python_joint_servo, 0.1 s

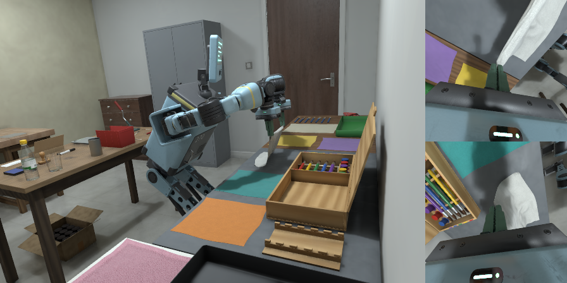R joints 140 29 -86 94 -81 98 -10, 545 -120 164, 10 -1 -99, -97 24 -10, 2. L joints 145 26 -93 93 -78 92 -9, 547 102 164, 11 1 -99, -96 -25 -11, 2. Torso joints 275. Base. Camera 928 -1428 495, -46 85 -25, 89 45 -9
right.servo_j([2.447, 0.499, -1.508, 1.646, -1.421, 1.711, -0.172])
right.gripper.move(0.002)
left.servo_j([2.537, 0.453, -1.631, 1.621, -1.353, 1.614, -0.156])
left.gripper.move(0.002)
torso.move(0.275)
base.move(0.000, 0.000, 0.000)

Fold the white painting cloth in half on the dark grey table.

right.servo_j([2.418, 0.487, -1.523, 1.605, -1.457, 1.684, -0.206])
right.gripper.move(0.000)
left.servo_j([2.505, 0.446, -1.645, 1.589, -1.392, 1.583, -0.182])
left.gripper.move(0.000)
